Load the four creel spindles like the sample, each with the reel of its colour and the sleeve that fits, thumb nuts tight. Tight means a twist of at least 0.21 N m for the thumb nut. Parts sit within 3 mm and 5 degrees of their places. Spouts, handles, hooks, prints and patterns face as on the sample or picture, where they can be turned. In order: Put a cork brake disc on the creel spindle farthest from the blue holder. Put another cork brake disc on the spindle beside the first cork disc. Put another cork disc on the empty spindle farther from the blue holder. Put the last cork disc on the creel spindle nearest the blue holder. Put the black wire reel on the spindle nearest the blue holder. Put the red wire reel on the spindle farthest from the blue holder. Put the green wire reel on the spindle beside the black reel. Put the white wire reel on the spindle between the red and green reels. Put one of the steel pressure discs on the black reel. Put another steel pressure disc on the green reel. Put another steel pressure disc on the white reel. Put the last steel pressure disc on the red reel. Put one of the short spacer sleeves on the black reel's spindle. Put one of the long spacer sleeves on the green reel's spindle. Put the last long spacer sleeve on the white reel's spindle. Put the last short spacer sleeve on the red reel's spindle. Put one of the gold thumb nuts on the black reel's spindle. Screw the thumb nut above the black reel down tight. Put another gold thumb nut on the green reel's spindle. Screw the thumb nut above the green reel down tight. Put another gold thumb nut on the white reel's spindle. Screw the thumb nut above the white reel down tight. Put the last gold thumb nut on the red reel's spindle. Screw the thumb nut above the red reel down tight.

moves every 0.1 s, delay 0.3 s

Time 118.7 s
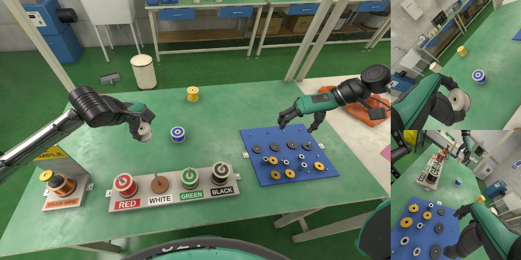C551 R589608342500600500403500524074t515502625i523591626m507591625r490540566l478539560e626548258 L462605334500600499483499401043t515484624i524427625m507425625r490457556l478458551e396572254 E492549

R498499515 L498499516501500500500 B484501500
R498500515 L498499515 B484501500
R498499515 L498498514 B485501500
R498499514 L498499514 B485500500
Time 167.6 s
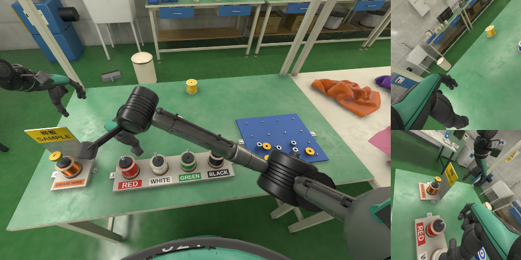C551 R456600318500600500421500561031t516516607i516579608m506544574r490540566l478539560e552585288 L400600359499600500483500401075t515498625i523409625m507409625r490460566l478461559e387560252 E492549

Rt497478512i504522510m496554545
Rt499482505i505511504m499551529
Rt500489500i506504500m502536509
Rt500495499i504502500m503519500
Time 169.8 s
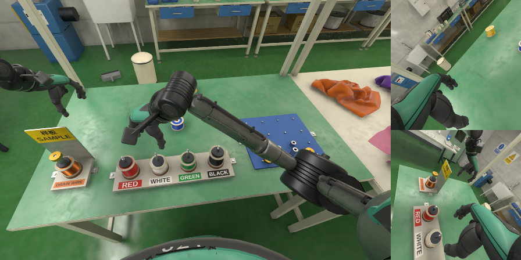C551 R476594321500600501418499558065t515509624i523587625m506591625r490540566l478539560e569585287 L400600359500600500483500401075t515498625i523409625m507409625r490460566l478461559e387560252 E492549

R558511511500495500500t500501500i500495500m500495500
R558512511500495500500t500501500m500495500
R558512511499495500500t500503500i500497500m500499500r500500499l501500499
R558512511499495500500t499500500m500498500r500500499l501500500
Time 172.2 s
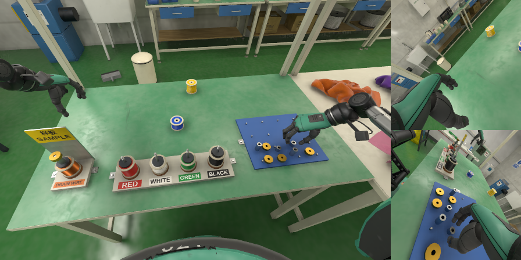C551 R600633344499600500403499524033t515523624i524571626m506571625r490540567l479539560e617568262 L400600359499600500483500401075t515498625i523409625m507409625r490460566l478461559e387560252 E492549

hold
hold
Rt500505500i500495500m500495500
hold
Ri500494500m500495500
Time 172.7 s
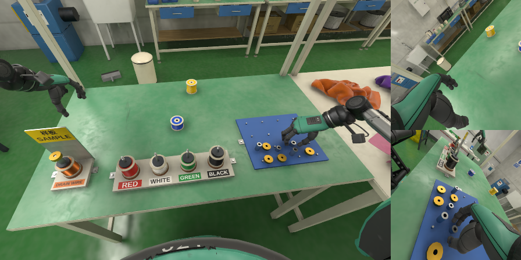C551 R600634345500600500403500524033t515523624i524571626m506571625r490540567l479539560e616568262 L400600359499600500483500401075t515498625i523409625m507409625r490460566l478461559e387560252 E492549

Rt500504500i500494500m500495500
Rt500504500i500494500m500495500
Rt500504500i500494500m500495500
Rt500504500i500494500m500495500
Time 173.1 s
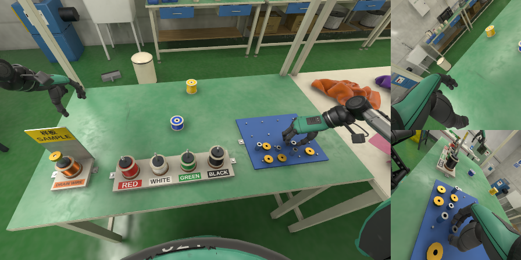C551 R600634345500600500403500524023t515528624i524565626m506566625r490540567l479539560e616568262 L400600359499600500483500401075t515498625i523409625m507409625r490460566l478461559e387560252 E492549

Rt500504500i500494500m501495500
Rt500499500i500499500m501495500
Rt500502499i500497499m500499499r500500499
Rt501508498i499496498m499498498r500500498l500500499
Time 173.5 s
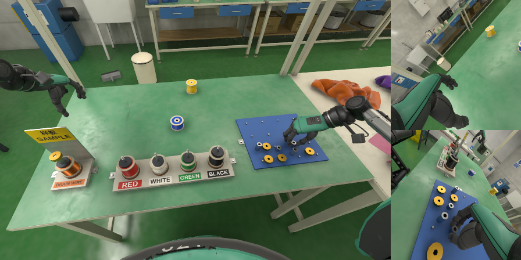C551 R600634345500600500403500524012t515531625i524558626m506559626r490540567l479539560e616568262 L400600359499600500483500401075t515498625i523409625m507409625r490460566l478461559e387560252 E492549

Rt501513497i499494498m499496498r500500497l500500497
R500494500t501512497m500496498r500500497l501500497
R499485499i499494498m500495498r500500497
R491474498i498493498r500500497l501501497
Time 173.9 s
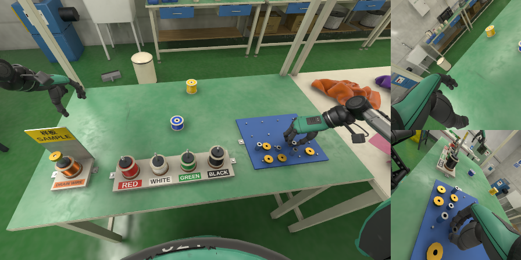C551 R600634345500600500403500524011t515532624i524557626m506558625r490540565l479539559e616568262 L400600359499600500483500401075t515498625i523409625m507409625r490460566l478461559e387560252 E492549

R478468494r500500497e513483490
R464467491r500500497l500500498
R453471487t501511497r500500497l500500498
R446475486l500500498
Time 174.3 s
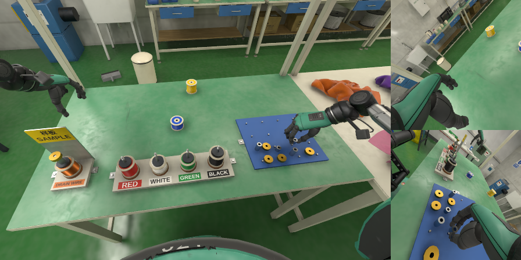C551 R598627344500600500403500524010t515533624i524558626m506558625r490540562l479539556e618566261 L400600359499600500483500401075t515498625i523409625m507409625r490460566l478461559e387560252 E492549

R444478486r500501498l500501498
R444480487
R444481486
R444482486r499501499l500501499
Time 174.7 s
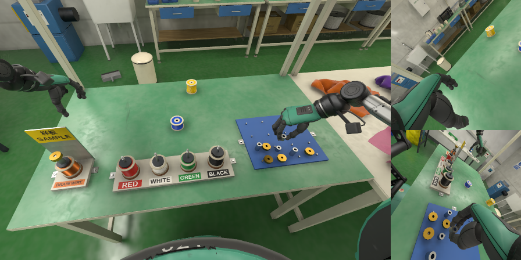C551 R576615339500600500403500524010t515533624i524558626m506558625r490540558l479540553e623559256 L400600359499600500483500401075t515498625i523409625m507409625r490460566l478461559e387560252 E492549

R444482486
R443484486
R443485486r500501499l500501499
R444488486
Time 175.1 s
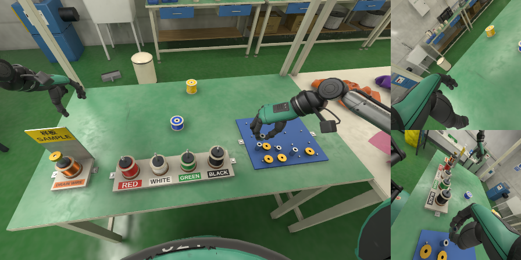C551 R557609334500600500403500524010t515533624i524558626m506558625r490541557l479541552e622561258 L400600359499600500483500401075t515498625i523409625m507409625r490460566l478461559e387560252 E492549

R448491486
R457498489500499500500r500502499
R470506492
R483509496
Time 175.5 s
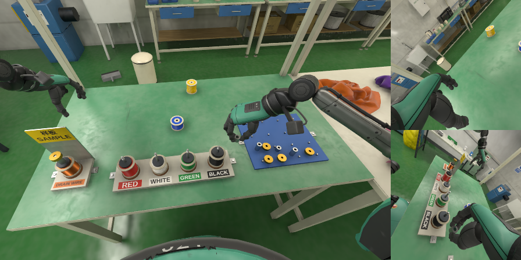C551 R534604328500600500403500524010t515533624i524557626m506558625r490542556l478542551e616567264 L400600359499600500483500401075t515498625i523409625m507409625r490460566l478461559e387560252 E492549

R494506498
hold
hold
R500500500
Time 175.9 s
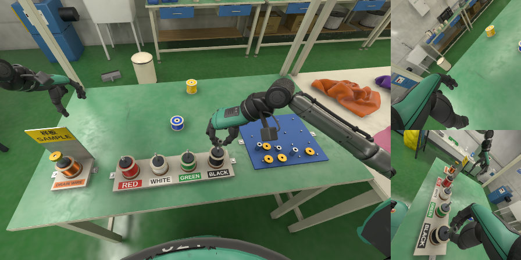C551 R523605326500600500403500523010t515533624i524558626m506558625r490543556l478542551e609573269 L400600359499600500483500401075t515498625i523409625m507409625r490460566l478461559e387560252 E492549

hold
R500502500
R500503499
R499504500
R499504501500501500500
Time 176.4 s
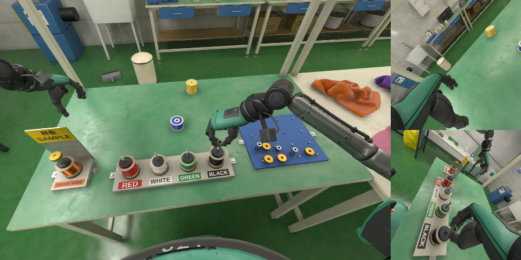C551 R523606326500600500403500523010t515533624i524557626m506558625r490543556l478542551e609574269 L400600359499600500483500401075t515498625i523409625m507409625r490460566l478461559e387560252 E492549

R499505501500503500500
R500507500500506500500
R501507499500512500500
R501507499500517500500
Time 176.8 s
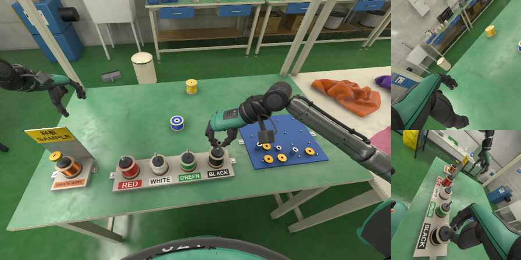C551 R523608326500600500403500524010t515533624i524558626m506558625r490543556l478542551e609574269 L400600359499600500483500401075t515498625i523409625m507409625r490460566l478461559e387560252 E492549

R500506500500520500500
R500506500500520500500
R500507499500517500500t502512496i499493497
R500508500500514500500
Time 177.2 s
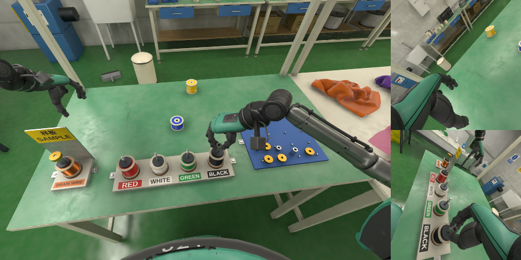C551 R523611326500600500409500541010t515533624i524557626m506558625r490543556l478542551e610575266 L400600359499600500483500401075t515498625i523409625m507409625r490460566l478461559e387560252 E492549

R500508500500508500500
R500507500
R500504500
hold
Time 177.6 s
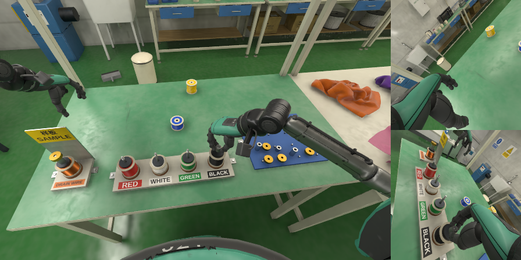C551 R523613326500600500420500561009t515533624i524557626m506558625r490543556l478542551e610577262 L400600359499600500483500401075t515498625i523409625m507409625r490460566l478461559e387560252 E492549

hold
hold
Rt501506499i499496499m500498499
Rt500501500i500499500m500499500
Rt500499500i500501500m500501500
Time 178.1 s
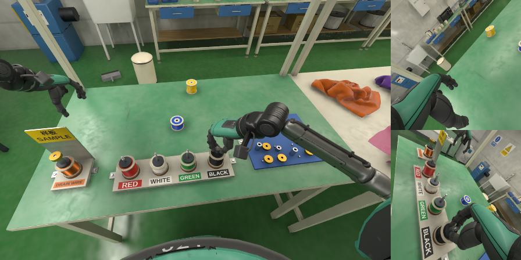C551 R523615326500600500421500561009t515533624i524557626m506558625r490543556l478542551e609578261 L400600359499600500483500401075t515498625i523409625m507409625r490460566l478461559e387560252 E492549

Rt500499500i500502500m500502500
Rt500498500i500503500m500503500
Rt500498500i500503500m500503500
Rt500492500i500510500m500509500r500498504l500499503
Rt500492500i499510500m500510500r500499503
